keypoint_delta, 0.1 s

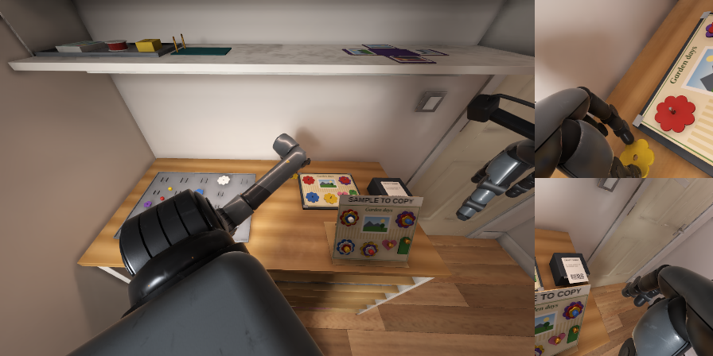R 360 235 197, 0 100 0, 81 0 59, 96, tips 17 -13 122, 29 106 123, 6 107 125, -18 107 121. L 118 559 606, -3 100 -4, -44 -5 -90, 13, tips 17 -26 124, 25 -65 124, 6 -45 64, -14 -42 56. Base. Head 54 44. Camera 624, 0 70 71, 100 0 0

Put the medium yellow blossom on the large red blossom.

R500500500 L546502501507502517499499493t501493498i500507498m500500500r500500500 B500500500
